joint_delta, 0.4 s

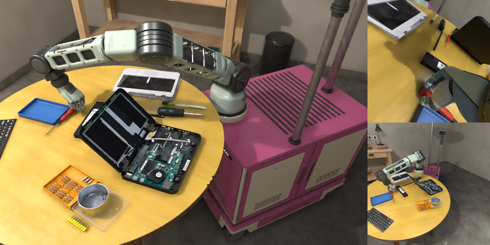R joints 159 -52 122 80 44 94 -172, 901 -180 778, 13 -23 -96, -67 69 -26, 16, tips 13 24 104, 19 52 105, 5 53 105, -8 33 51, -17 33 46. Camera 917 862 1523, -32 -68 -66, -91 42 0

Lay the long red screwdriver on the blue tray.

R494514492498495515515485t503525490i498487495m500488495r500500498l500500498
